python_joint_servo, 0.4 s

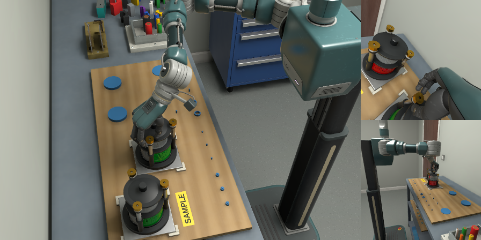R joints 91 30 -101 108 52 -63 69, 545 36 177, 0 -1 -100, 94 35 0, 28, tips 15 25 125, 24 68 125, 6 69 125, -10 40 66, -21 39 60. Torso joints 790. Base. Camera 627 813 1088, -15 -67 -73, -97 22 0
arm.servo_j([1.582, 0.516, -1.757, 1.882, 0.910, -1.106, 1.208])
arm.gripper.move(0.028)
arm.move_thumb(0.015, 0.025, 0.125)
arm.move_index(0.024, 0.068, 0.125)
arm.move_middle(0.006, 0.069, 0.125)
arm.move_ring(-0.010, 0.040, 0.066)
arm.move_little(-0.021, 0.039, 0.060)
torso.move(0.790)
base.move(0.000, 0.000, 0.000)

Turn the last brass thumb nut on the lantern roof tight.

arm.servo_j([1.594, 0.589, -1.771, 1.798, 1.240, -0.796, 0.505])
arm.move_thumb(0.016, 0.026, 0.124)
arm.move_index(0.024, 0.068, 0.126)
arm.move_middle(0.006, 0.068, 0.125)
